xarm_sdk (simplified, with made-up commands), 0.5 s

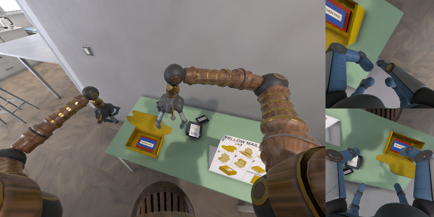R 493 -71 352, 0 0 -100, 75 66 0, 153, tips 0 -86 178, 86 0 179, 0 87 179, -86 0 179. L 617 356 177, 1 -8 -100, -79 61 -6, 14, tips 0 -1 178, 34 0 132, 0 -34 132, -34 0 132. Base. Camera 115 -3 870, 66 -4 -75, -6 -100 0
right.set_servo_cartesian([493.3, -70.7, 352.2, 179.9, -0.2, 131.3])
right.set_gripper_position(667)
right.move_thumb(0.0, -86.3, 178.5)
right.move_index(86.1, -0.2, 178.8)
right.move_middle(-0.1, 86.6, 179.0)
right.move_ring(-85.9, 0.3, 178.9)
left.set_servo_cartesian([617.3, 356.0, 177.1, -176.8, -3.2, -128.1])
left.set_gripper_position(60)
left.move_thumb(0.0, -0.6, 178.4)
left.move_index(33.9, 0.0, 131.8)
left.move_middle(-0.2, -33.9, 132.3)
left.move_ring(-34.1, 0.0, 132.0)
base.move(0.0, 0.0, 0.0)

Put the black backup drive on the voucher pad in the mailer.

right.set_servo_cartesian([546.0, -163.6, 298.4, 180.1, 0.2, 138.6])
right.set_gripper_position(669)
right.move_thumb(0.0, -85.8, 178.4)
right.move_index(85.8, -0.2, 178.5)
right.move_middle(-0.1, 87.0, 178.9)
right.move_ring(-85.9, 0.3, 178.8)
left.set_servo_cartesian([617.7, 356.2, 177.3, -176.8, -3.2, -128.1])
left.set_gripper_position(59)
left.move_thumb(0.0, -0.3, 178.5)
left.move_index(34.0, -0.1, 131.8)
left.move_middle(-0.2, -33.9, 132.2)
left.move_ring(-34.2, -0.1, 131.9)
